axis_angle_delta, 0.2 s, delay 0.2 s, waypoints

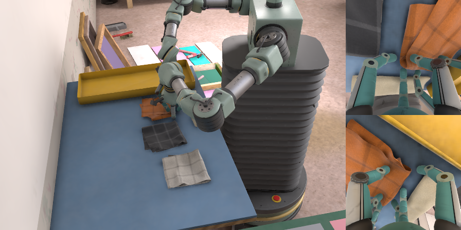R 448 99 18, 0 0 -100, -97 -24 0, 68, tips 0 -42 147, 36 21 146, -36 21 147. L 430 198 22, 2 -22 -97, 92 -38 11, 35, tips 0 26 146, 22 -13 147, -22 -13 147. Base. Camera 268 1397 961, 11 -78 -62, -99 -9 -5

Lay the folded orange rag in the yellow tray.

right position: 0.0 0.0 -0.3; gripper: 6.8; thumb: 0.0 0.0 0.0; index: -0.1 0.0 0.0; middle: 0.1 0.0 0.0
left position: 0.0 0.0 0.0; rotation: 0.30 -0.38 0.87 0.5; gripper: 3.5; index: 0.0 0.0 0.0; middle: 0.0 0.0 0.0
base: 0.0 0.0 0.0
